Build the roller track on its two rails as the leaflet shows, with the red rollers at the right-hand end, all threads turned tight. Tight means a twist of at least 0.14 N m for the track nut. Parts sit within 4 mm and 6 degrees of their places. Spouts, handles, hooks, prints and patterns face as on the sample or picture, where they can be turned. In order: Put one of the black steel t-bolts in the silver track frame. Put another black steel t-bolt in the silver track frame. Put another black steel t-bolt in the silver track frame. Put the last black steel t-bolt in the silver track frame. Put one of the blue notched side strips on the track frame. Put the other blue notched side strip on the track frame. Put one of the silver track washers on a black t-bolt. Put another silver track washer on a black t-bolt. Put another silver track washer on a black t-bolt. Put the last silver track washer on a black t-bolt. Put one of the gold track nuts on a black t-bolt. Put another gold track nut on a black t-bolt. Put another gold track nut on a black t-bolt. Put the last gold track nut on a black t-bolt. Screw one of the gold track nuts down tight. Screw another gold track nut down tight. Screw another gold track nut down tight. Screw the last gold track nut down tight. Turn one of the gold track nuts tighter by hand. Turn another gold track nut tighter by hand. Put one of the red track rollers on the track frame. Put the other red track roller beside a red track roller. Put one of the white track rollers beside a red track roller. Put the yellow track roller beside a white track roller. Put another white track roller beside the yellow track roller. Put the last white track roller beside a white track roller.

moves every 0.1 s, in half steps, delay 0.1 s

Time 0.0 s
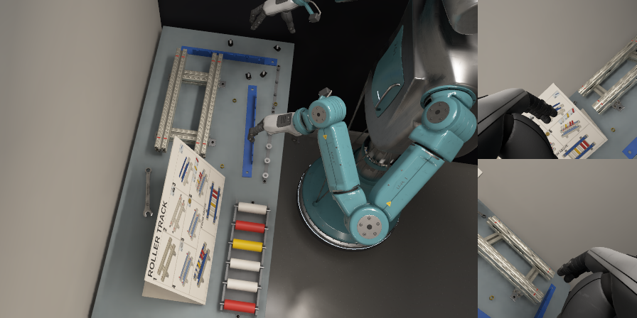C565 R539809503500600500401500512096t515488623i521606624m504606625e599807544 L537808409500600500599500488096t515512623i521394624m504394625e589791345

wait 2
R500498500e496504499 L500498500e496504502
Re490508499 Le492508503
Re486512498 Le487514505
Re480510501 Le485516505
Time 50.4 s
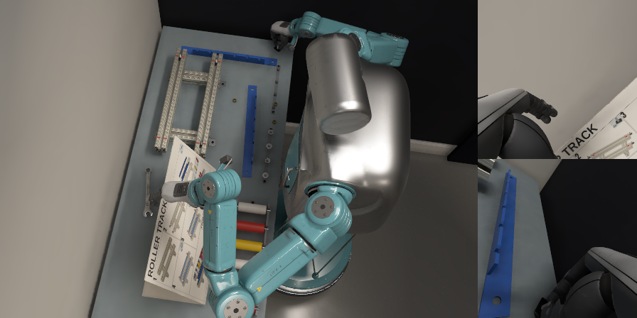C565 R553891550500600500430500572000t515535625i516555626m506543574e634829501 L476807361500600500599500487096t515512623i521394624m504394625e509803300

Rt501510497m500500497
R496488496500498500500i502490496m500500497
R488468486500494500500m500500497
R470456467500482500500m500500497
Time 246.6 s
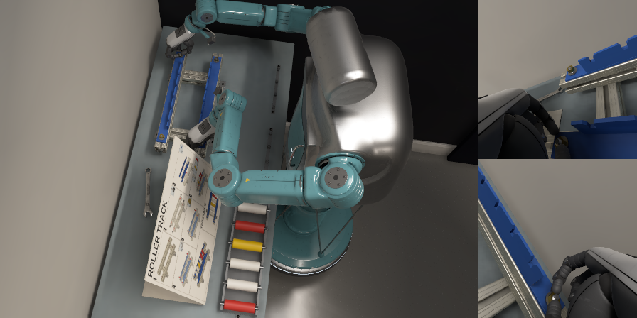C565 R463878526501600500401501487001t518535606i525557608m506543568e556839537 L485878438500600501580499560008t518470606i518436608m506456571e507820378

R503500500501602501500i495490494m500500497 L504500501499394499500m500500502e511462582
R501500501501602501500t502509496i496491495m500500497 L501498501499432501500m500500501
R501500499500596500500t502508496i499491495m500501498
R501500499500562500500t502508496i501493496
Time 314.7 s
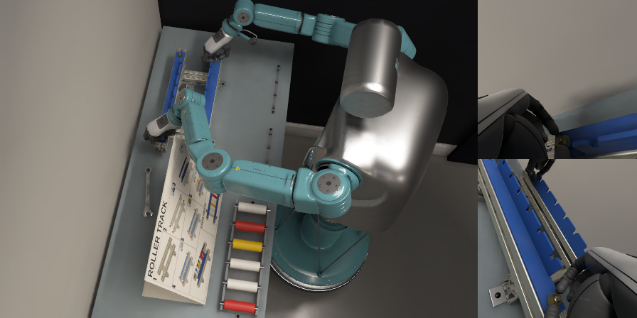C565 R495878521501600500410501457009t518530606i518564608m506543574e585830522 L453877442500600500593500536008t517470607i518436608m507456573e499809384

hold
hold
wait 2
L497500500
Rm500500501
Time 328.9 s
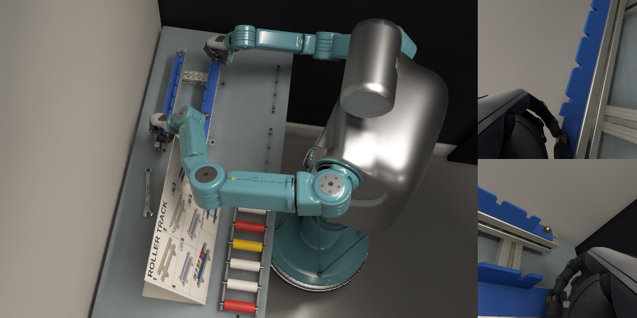C565 R496878522500600499431501572001t518534606i520557608m507544568e587841512 L452877442480595477577501436001t518466606i519443608m507456567e494803371

R501502499501620499500m500500497 L497500500m500500497
R503502497501606499500t501506497i501493496m500500497 Lt500493496i501506497m500499498
R501502499503562497500i501494496m500501498 Lm500499498
Li501505497
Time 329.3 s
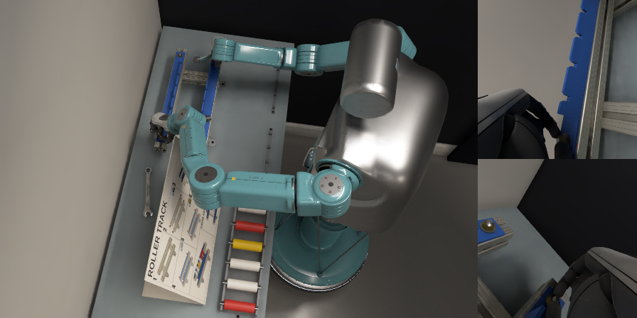C565 R496878521499600499502501600002t517534606i519557608m507544564e571839496 L451877442478595476575501434002t518466606i519443608m507456564e494803371

R500502500t501505497m500501499 Lm500499499
R500502500499500499500 Lt500495497i501504498
Lt500497498i500501499
R500500500500502500500t501503499i501496498 Lt500498499
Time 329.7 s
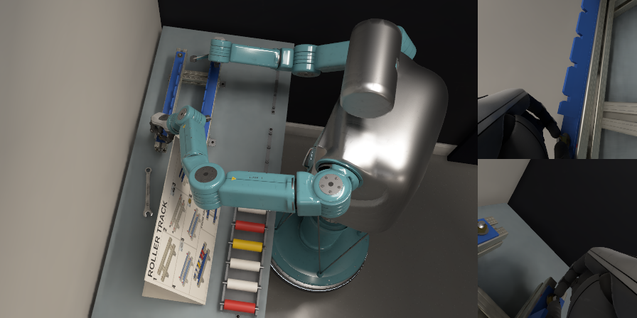C565 R496878521500600500506500600002t518534606i518557608m507545563e568837494 L451877442478595476575501434002t518466606i519443608m507455563e494803371

R500500500500504500500t500501500i500499500 L500502500497504500500t500499500i500501500
R500502500500504500500t500499500i500501500 L500502500496506502500t500501500i500499500
R499502501500498500500t500498500i500502500 L500502500500498500500t500502500
R499502501500478500500t500497501i500502500 L500502500510480493500t500503501i500498500e500500503
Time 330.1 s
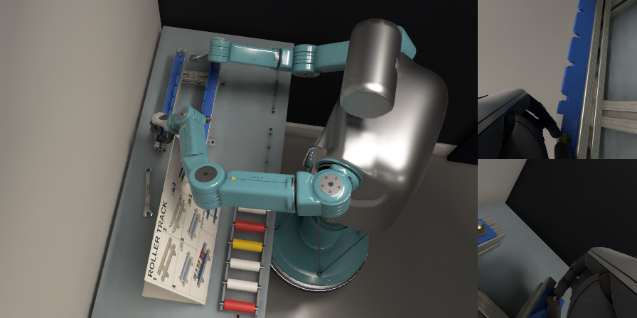C565 R496878521500600500508500600003t518533606i518558608m507545563e568837494 L451877442477594475574500432003t518467606i519442608m506455563e494802371

R500502503499438499500t500497501i500503500e551524542 L499502499526450483500t500503501i500497500
R499502504499404499500t500496501i500503500 L499500499536424479500t500504500i500497500
R499500501500388500500t499497499i499503500 L501500499538410483500t500502499
R497500500500384500500 L503500497529404492500t500500499i500498500m500501503e511524529
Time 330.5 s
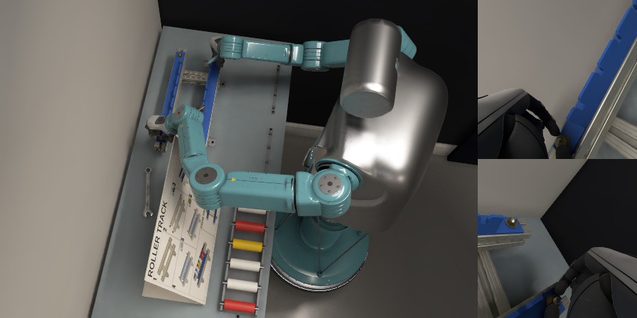C565 R496878522501600500459501591009t518529607i518561608m507545563e577841501 L452878442496599490595500468009t518471607i519439608m506455563e495805371

R497500500499382501500t500501499i499502500m500499504 L501500499517400499500i499498500m500502507
R497500500499384501500t501502500m500499506 L501500501506410503500m500502507
R497500500499388501500m500500506 L504500501501448501500t499499500m500501507
R497498500497390500500m500500506 Lm500500505
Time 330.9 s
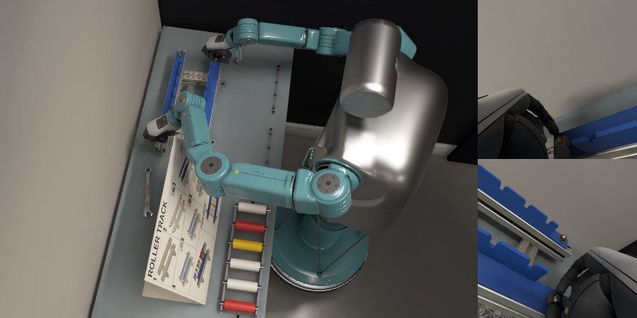C565 R496879522501600501404501529009t517529606i518564608m507544567e590840515 L453878442500600500594500533008t518470606i518437608m506457569e498810382

R497498497497394500500t500501500m500499505
R496498499499400501500e461450518
R497498500497432503500 Lm500499501
hold
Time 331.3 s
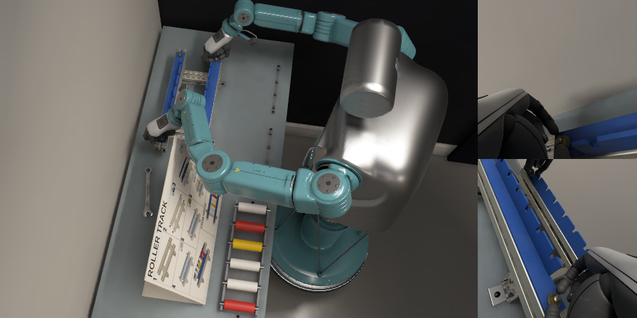C565 R495878522501600501409501458008t518530606i518564608m507543573e587830523 L453878442500600500594500535008t517470606i518436608m507457573e499810383

R499500499500494500500m499500501
L500500500
R500500500500500500500
Rt500501500i500498499m500501501 Lt500499500i500502500
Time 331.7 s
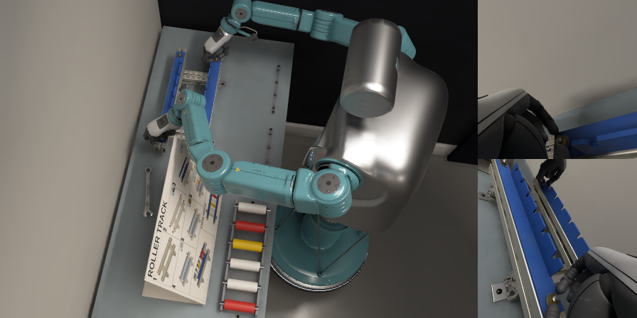C565 R495878522500600500412500452008t518530606i518564608m506543573e584828522 L453878442500600500594500535008t517470606i518436608m507456574e499810384

R500500500500494500500t500505500i501494499 L500500500500494500500t500495500i500505500
R499500499500484500500 L500500500500486500500
R500500497500490500500i501495500 L500502500i501505500
R501500499500506500500t500499500i500499500 L499502499500504500500t500502500i500501500
